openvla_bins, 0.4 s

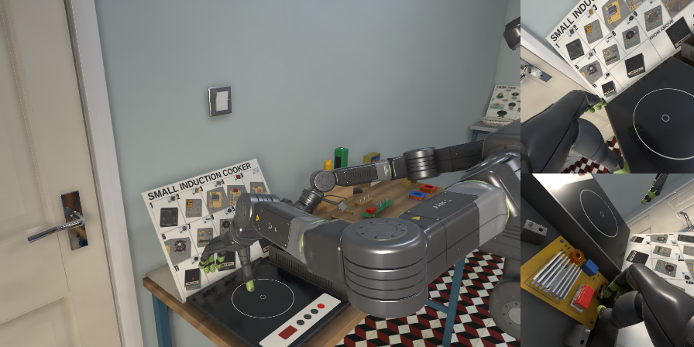R 93 221 1184, -15 87 47, -73 22 -65, 6, tips 15 33 124, 15 65 127, 7 43 74, -10 40 66, -21 39 59. L -63 229 868, 2 95 32, 70 22 -68, 96, tips 15 12 123, 21 -106 124, 4 -106 125, -13 -107 122, -28 -104 102. Base. Camera 627, -2 -95 -32

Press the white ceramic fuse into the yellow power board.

128 128 128 128 128 128 0 129 134 126 129 122 127 128 128 124 128 128 124 129 128 124 128 128 128 128 128 128 255 128 128 128 128 128 128 128 128 128 128 128 128 128 128 128 128 128 128
